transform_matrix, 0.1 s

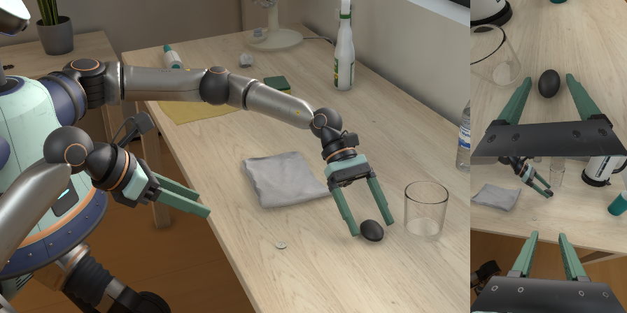R 500 -68 201, 49 59 -65, 77 -64 -1, 39. L 715 212 23, 59 -53 -61, -67 -74 0, 66. Camera 945 -752 745, -41 76 -50, 90 44 -7
right matrix: 0.417 0.768 0.487 0.500 0.493 -0.641 0.589 -0.068 0.764 -0.005 -0.646 0.201; gripper: 0.039
left matrix: 0.455 -0.669 0.587 0.715 -0.413 -0.743 -0.526 0.212 0.789 -0.003 -0.615 0.023; gripper: 0.066

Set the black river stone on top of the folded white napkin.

left matrix: 0.455 -0.669 0.588 0.715 -0.413 -0.743 -0.527 0.213 0.789 -0.003 -0.615 0.018
